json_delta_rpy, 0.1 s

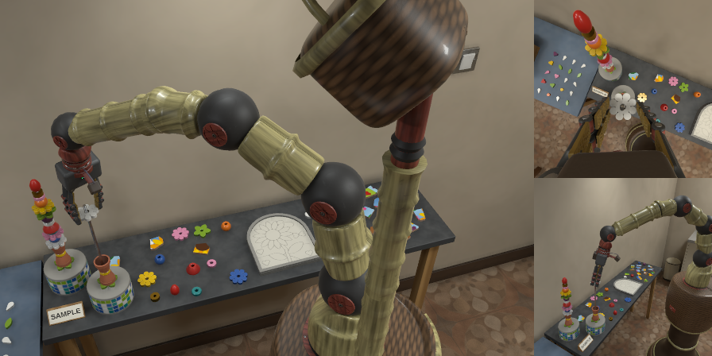R 731 -106 1112, 19 -11 -98, -50 -87 0, 53. Base. Camera -21 705 2047, 24 -73 -64, -95 -30 -1

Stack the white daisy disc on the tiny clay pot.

{"arm": {"position": {"x": -0.7, "y": 0.9, "z": -20.4}, "rotation": {"roll": -1.3, "pitch": -2.3, "yaw": 0.0}, "grip": 0.33}}
